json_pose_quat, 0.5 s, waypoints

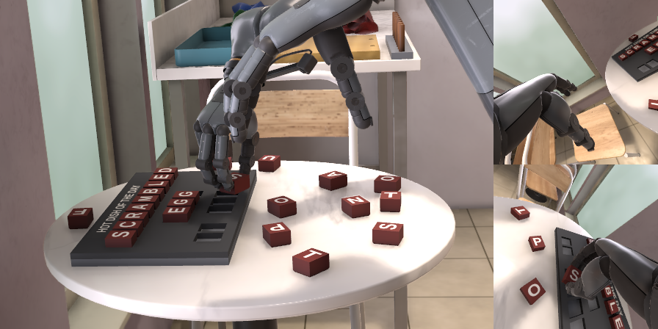R 508 -280 67, -1 -1 -100, 63 78 -1, 31, tips 16 22 123, 26 69 124, 6 70 124, -14 42 57. L 426 100 236, 0 0 -100, -100 0 0, 96, tips 17 13 122, 29 -106 123, 6 -107 125, -18 -107 121. Base. Camera 468 872 419, 2 -96 -28, -100 0 -6
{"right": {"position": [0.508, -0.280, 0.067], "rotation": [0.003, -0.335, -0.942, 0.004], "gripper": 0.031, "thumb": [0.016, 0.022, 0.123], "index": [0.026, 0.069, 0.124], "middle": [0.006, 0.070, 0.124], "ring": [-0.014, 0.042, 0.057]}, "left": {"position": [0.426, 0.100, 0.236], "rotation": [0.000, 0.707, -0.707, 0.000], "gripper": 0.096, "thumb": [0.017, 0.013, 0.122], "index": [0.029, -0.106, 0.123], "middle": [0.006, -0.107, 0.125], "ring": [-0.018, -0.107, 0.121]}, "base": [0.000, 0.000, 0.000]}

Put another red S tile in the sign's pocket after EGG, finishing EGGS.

{"right": {"position": [0.566, -0.335, 0.065], "rotation": [-0.003, -0.680, -0.733, 0.002], "gripper": 0.016, "thumb": [0.018, 0.035, 0.120], "index": [0.025, 0.062, 0.123], "middle": [0.006, 0.064, 0.122], "ring": [-0.013, 0.042, 0.057]}}
